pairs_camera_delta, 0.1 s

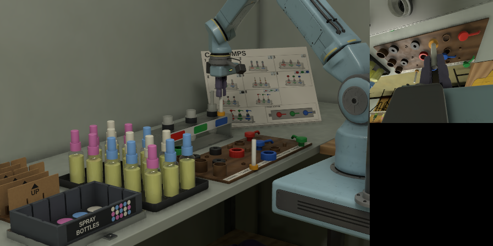R 109 -94 1906, 1 97 23, 63 -19 76, 11. Base. Camera 1298, -2 -97 -22

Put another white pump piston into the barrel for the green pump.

position x=-46 y=-23 z=+2 rotation rx=-0.1 ry=+0.0 rz=+0.0 grip=-3 | base forward=+0 left=+0 turn_left=+0.0
